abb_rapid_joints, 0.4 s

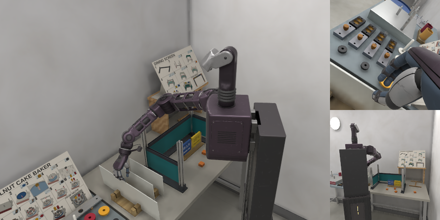R joints 72 30 -104 70 112 -34 -33, 531 -50 182, -16 7 -98, 50 86 -3, 16, tips 13 25 104, 17 54 106, 4 54 106, -11 54 102, -23 56 92. Torso joints 862. Base. Camera 73 937 1157, 19 -85 -50, -98 -18 -7
MoveAbsJ [71.7,29.9,-103.8,70.4,112.4,-34.2,-33.1], vmax, fine, tool0;
g_MoveTo 15.9;
Set_thumb [12.8,25.1,104.2];
Set_index [17.5,53.5,105.7];
Set_middle [3.8,53.8,105.6];
Set_ring [-10.6,54.0,102.0];
Set_little [-22.7,55.9,91.6];
Set_torso [862.5];
Set_base [0.0,0.0,0.0];

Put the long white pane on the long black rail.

MoveAbsJ [66.4,27.3,-100.9,63.8,113.4,-34.2,-39.0], vmax, fine, tool0;
g_MoveTo 16.3;
Set_thumb [12.9,24.8,104.3];
Set_index [17.5,54.3,105.6];
Set_middle [3.8,54.5,105.6];
Set_ring [-10.6,53.9,102.0];
Set_little [-22.8,55.8,91.6];
Set_base [-0.1,-0.1,0.0];
